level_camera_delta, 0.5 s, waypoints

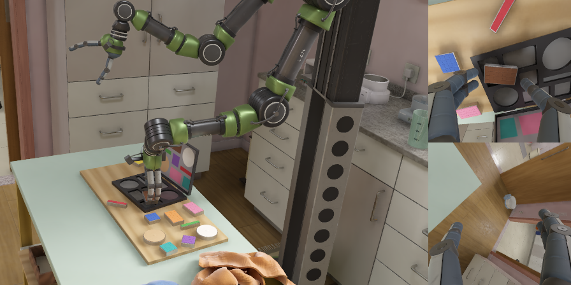R -413 531 1766, -76 64 -14, -65 -75 11, 126, tips 0 -75 146, 12 74 147, -12 74 147. L -131 810 1394, 0 100 1, -30 -1 95, 73, tips 0 45 146, 12 -44 147, -12 -44 147. Camera 871, 4 41 91, 100 -9 0

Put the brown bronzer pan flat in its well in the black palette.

R500500500i500500500m500500500 L499519500500500500501t500500500i500500500m500500500
